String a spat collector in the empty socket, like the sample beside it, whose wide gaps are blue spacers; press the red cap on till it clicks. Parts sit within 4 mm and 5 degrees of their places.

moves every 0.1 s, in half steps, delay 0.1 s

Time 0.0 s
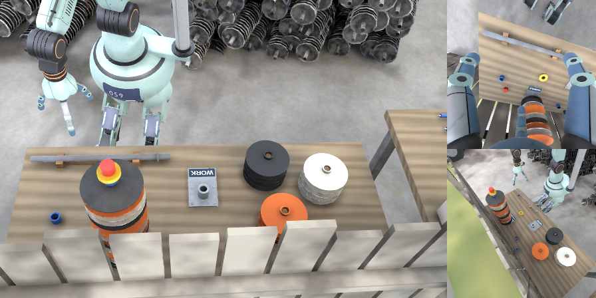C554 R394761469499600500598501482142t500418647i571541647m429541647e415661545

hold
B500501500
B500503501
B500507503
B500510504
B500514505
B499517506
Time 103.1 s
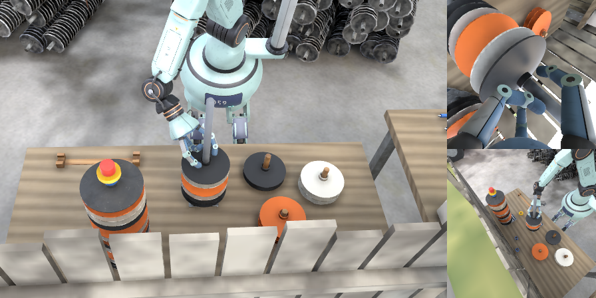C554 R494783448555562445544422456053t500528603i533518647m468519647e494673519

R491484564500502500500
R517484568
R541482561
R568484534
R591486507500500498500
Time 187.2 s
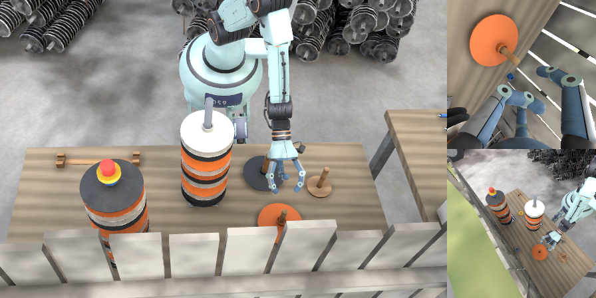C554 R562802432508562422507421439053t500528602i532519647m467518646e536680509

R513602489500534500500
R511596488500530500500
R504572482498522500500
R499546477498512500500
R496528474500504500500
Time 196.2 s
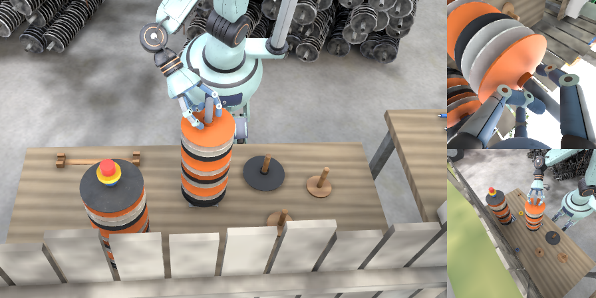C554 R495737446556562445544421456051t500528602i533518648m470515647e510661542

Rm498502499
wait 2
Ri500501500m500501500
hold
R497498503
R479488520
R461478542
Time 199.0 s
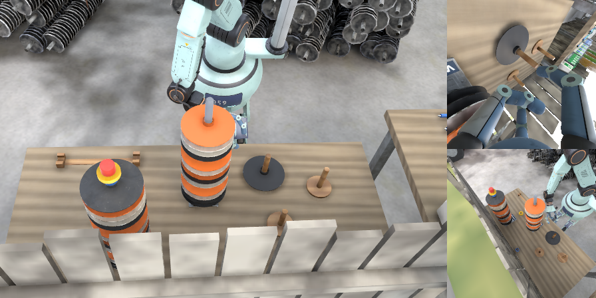C554 R524803478573561469556421476053t500528603i532519647m468519647e494680509

R563584478500506502500
R565580478
R556564480
R547548482
R535532483
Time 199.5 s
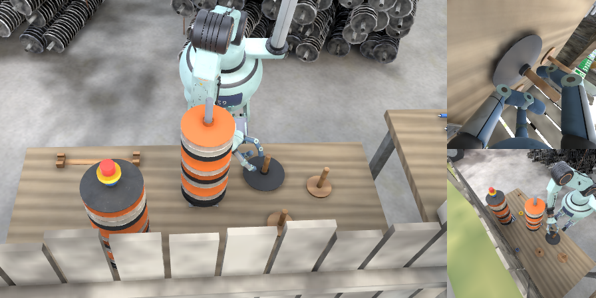C554 R541825472572562468556421475053t500528602i532519647m468519647e501700489

R526522487
R516512491500502500500
R509506496
R502502499
hold
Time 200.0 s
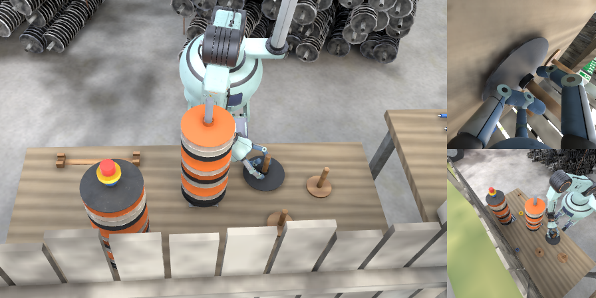C554 R548831470572562467556421474053t500528602i532519647m468519647e506705485

hold
Ri491495500m509495500
Ri494496502m506496502
Ri494496502m506496502
Ri492496501m507496501
Ri490495499m509495499
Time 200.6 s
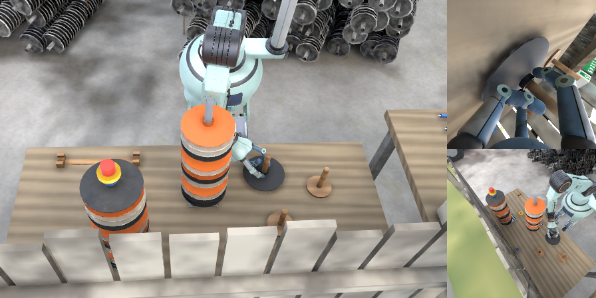C554 R548831469572562467556421474043t500528602i526515649m474515649e506706485

Ri490494498m510494498
Ri489493497m510494498
Ri488493496m511495497
Ri488494496
Rm510496497
Ri489495496
hold
R500498500
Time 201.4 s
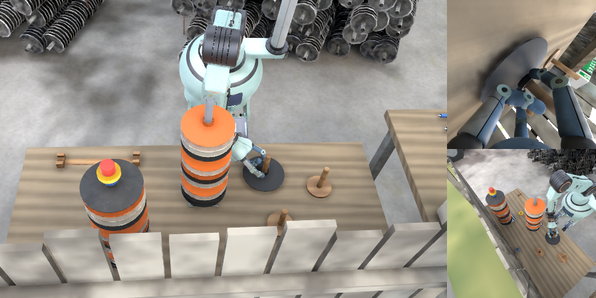C554 R548831469572561467556421474035t500528602i522511649m479511649e506705485

R500474500
R500444500
R498422500
R498414500
R500412500
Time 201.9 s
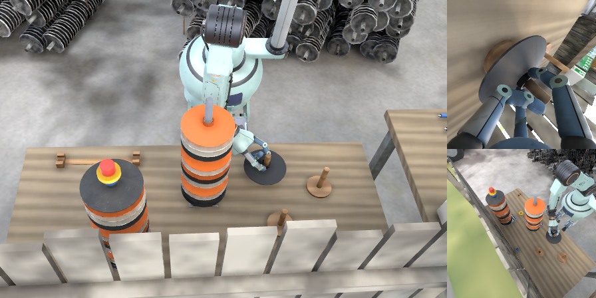C554 R548818469571562467556421474034t500528602i522509649m479509649e507694492

R500410500
R500406500
R500402500
R501398496
R502394492
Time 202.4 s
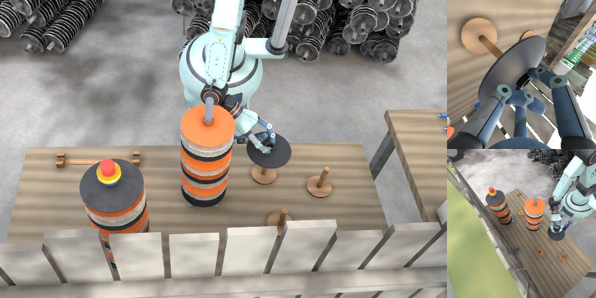C554 R548792469571562467556422474033t500528602i522508649m479509649e510673515

R501394486500500498500
R500394482
R497394477
R492394473
R488398471
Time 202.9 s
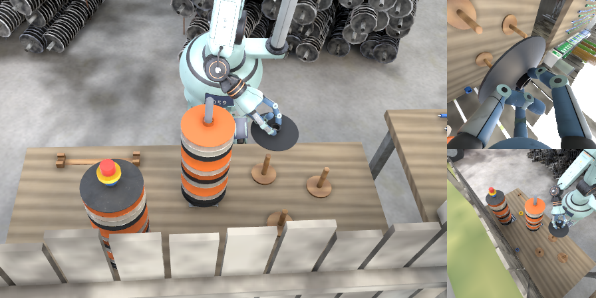C554 R547762464571562466556422474034t500528602i522508649m479509649e514661542

R485398468500502500500
R481400467500504500500
R475400467500504498500
R468404468500504498500
R463404467500506498500
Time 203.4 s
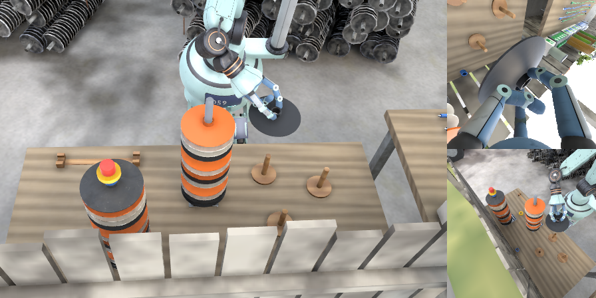C554 R542734456570562464555422472034t500528602i521508649m479509649e517658554

R457406465500508500500
R450412468498508500500
R439420471498510500500
R428428473500514500500
R417442479500516498500
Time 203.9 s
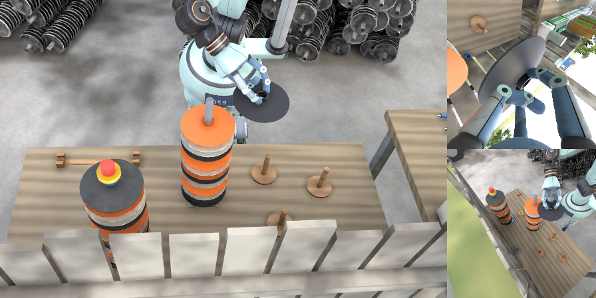C554 R527710447566562459553422467033t500528602i521508649m479509649e517659554

R405462484499518498500
R400488495498520500500
R403510504500522500500
R426520508500518500500
R451520507500512502500
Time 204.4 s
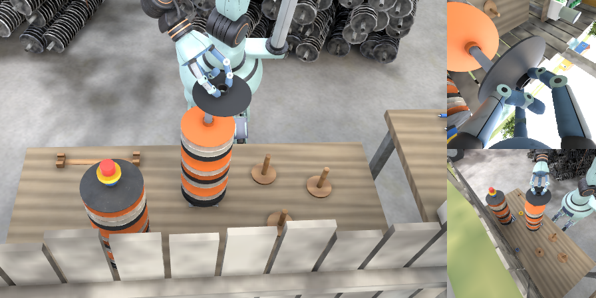C554 R501705445559562447545421458033t500528602i521508649m479509649e515659549

R474514504500508502500
R489508502
hold
hold
R500500500
hold
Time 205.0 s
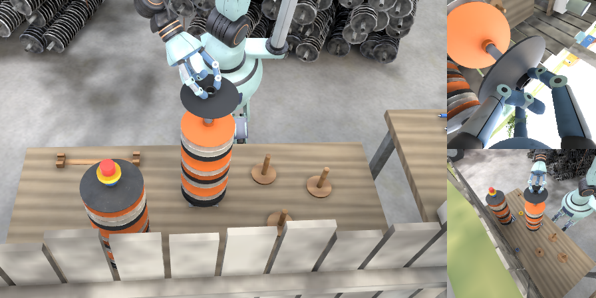C554 R496707446556562444544421457033t500528602i521508649m479509649e515659548

R500502502
R500512502
R500522502
R500526500
R500528500
R500540500
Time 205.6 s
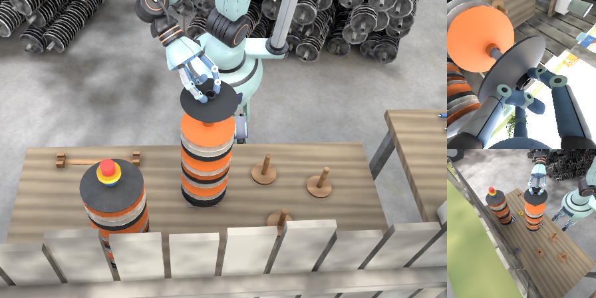C554 R496712446556562444544421457034t500528602i521508649m479509649e515659548

R500554500
R500566500
R502570500
R502554500
R500534500
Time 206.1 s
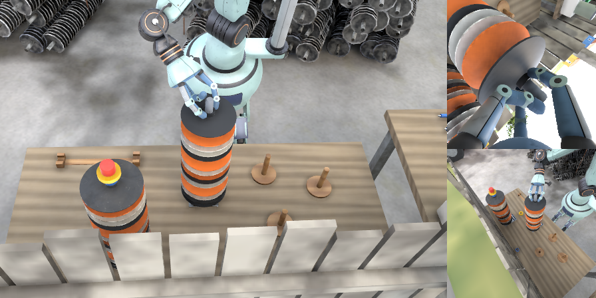C554 R496728446556562445544421457033t500528602i521508649m479509649e513660545

R500514500
R500504500
hold
hold
Ri509505500m491505500
Ri507504500m493504500
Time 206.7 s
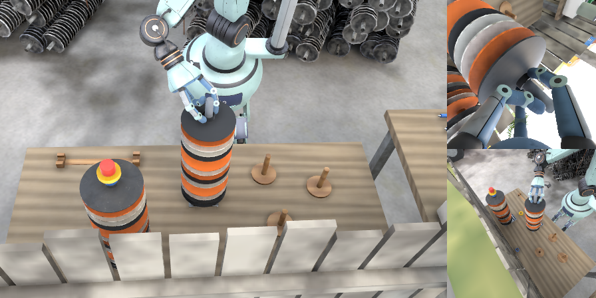C554 R496731446556562445544421457034t500528602i521508649m478509649e512660544

Ri507504499m493504499
Ri507506499m493505499
Ri506506499m494506499
Ri504505499m497505499
Rm499503499
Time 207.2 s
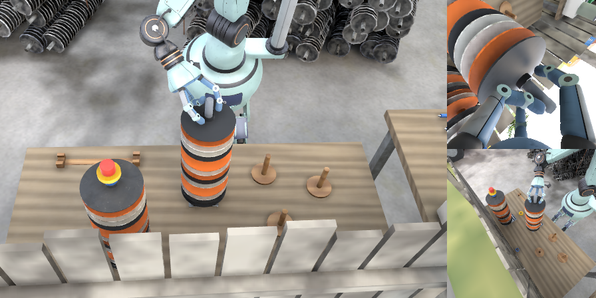C554 R496731446556562445544422457051t500528602i532516648m468517648e512660544

Ri500502499
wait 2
R479488520
R460474540
R451462550497502497500
R456454547493504494500
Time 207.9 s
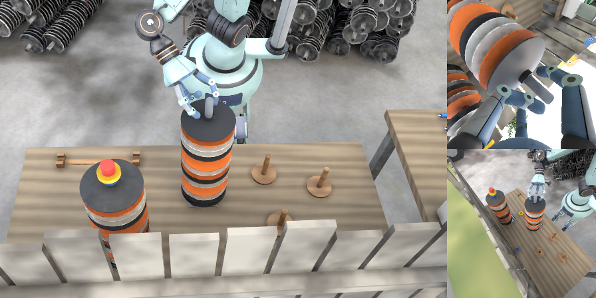C554 R492728451556562444544421457053t500528602i532519647m467518647e512660546

R476448523487506493500
R499446494481508492500
R522446460474510488500
R538446435470512487500
R547450423473516485500
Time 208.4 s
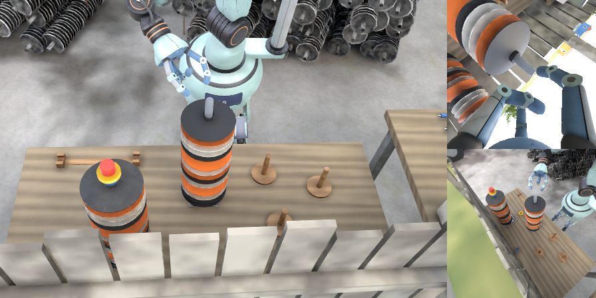C554 R488714453556549433535413466053t500528602i532519647m467518647e516659550

R550454419473518485500
R554460418475520484500
R556464417479522483500
R561474416484526482500
R565484415488530481500
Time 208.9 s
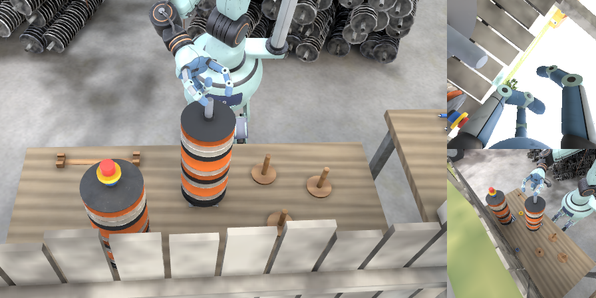C554 R501701430548524416519403483053t500528602i532519647m467518647e517659552

R568504419496532481500
R569526426506532485500
R568550436515528489500
R568568446520522494500
R564578453521516499500
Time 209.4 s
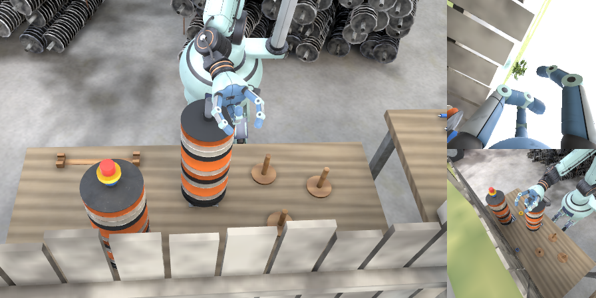C554 R519704409526518405499402481053t500528602i532519647m467519647e515660548

R561584459522510501500
R556586464522506501500
R553588465520504503500
R549588464518502502500
R545590463514502501500
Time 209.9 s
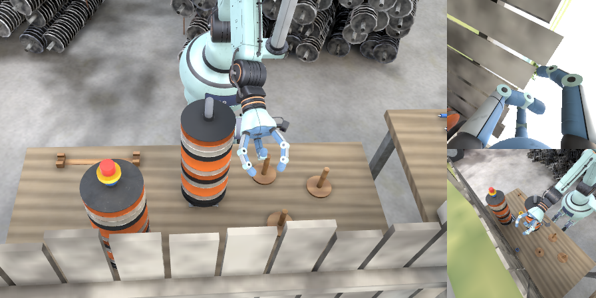C554 R534727398517536408497407463053t500528602i532519647m467519647e517664532

R538592462512502501500
R533594463511504498500
R525598463509506498500
R518598465508508500500
R510600467506510499500
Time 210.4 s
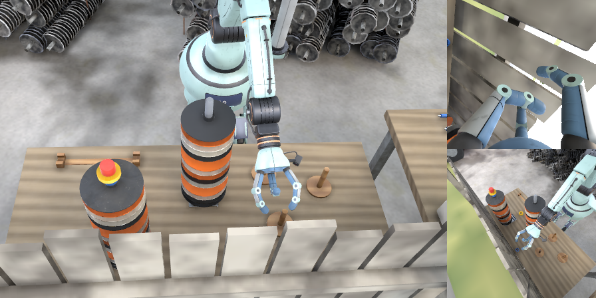C554 R545753387515547413495412452053t500528602i532519647m467519647e522675513

R503602470506512499500
R495606476506516501500
R490604481505518503500
R484602488505518503500
R479604495507520504500
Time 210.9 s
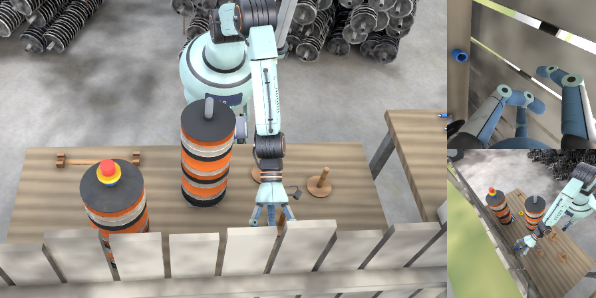C554 R545782379503552415489415448053t500528603i532519647m467519647e528691496

R474602504507522506500
R471600510509522506500
R469600517509522506500
R468596521508522508500
R475578521509518506500
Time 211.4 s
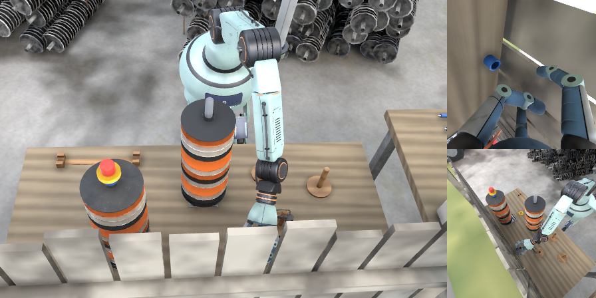C554 R537810381484558420482419445053t500528602i532519647m467519647e532707485

R481558518507514504500
R489534512505510503500
R494518507
hold
hold
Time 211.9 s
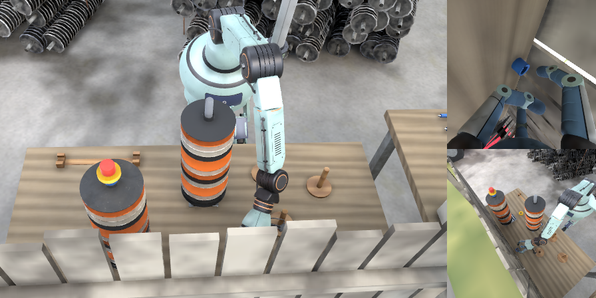C554 R532824385473561426479421442053t500528602i532519647m467519647e535716482

hold
R499516487
R497534477
R496538474
R497532477
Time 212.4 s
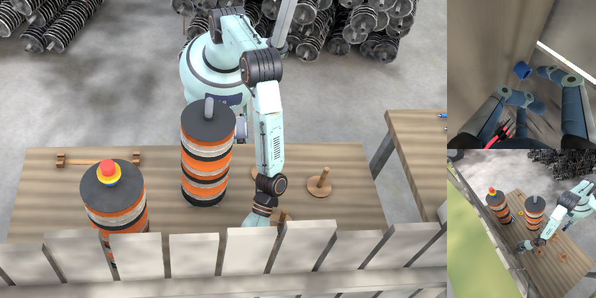C554 R532828382473562426479421442053t500528602i532519647m467519647e535720480

R499520487
hold
hold
hold
Ri491495500m508496499
Ri494497502m507497502
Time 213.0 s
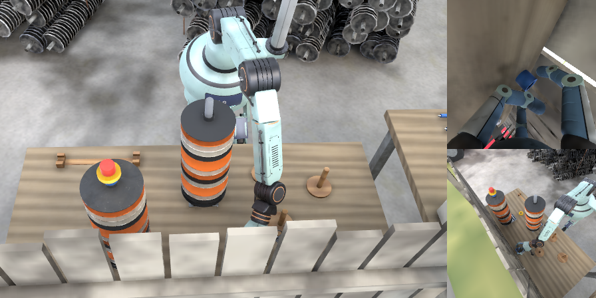C554 R531832379473561426479421442053t500528603i532519647m467519647e535726478

Ri494497502m506497502
Ri493496501m507496501
Ri492495500m509494499
Ri491494499m510494498
Ri490494498m510494498
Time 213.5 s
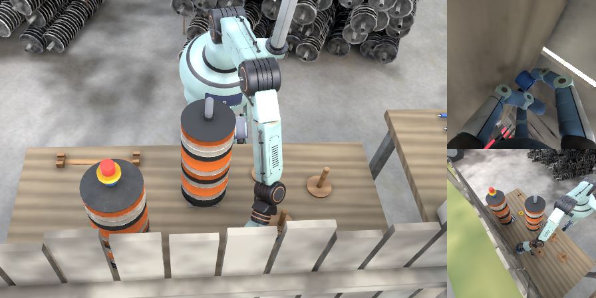C554 R531832379473561426479421442038t500528602i523513649m477513649e534726478

Ri489494497m511495497
Ri489496497
hold
hold
hold
R500472500
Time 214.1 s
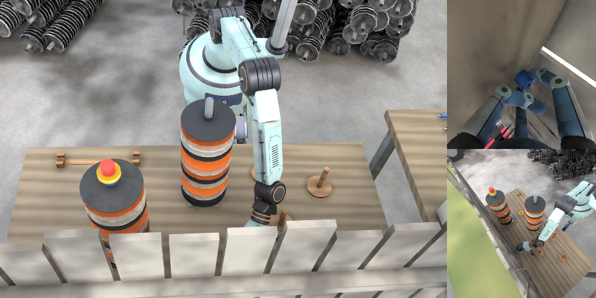C554 R531832379473561426479421443035t500528602i522511649m479511649e535725478

R500438502502498500500
R506412512500492500500
R513402526500488500500
R522408546500480500500
R531418561500472500500
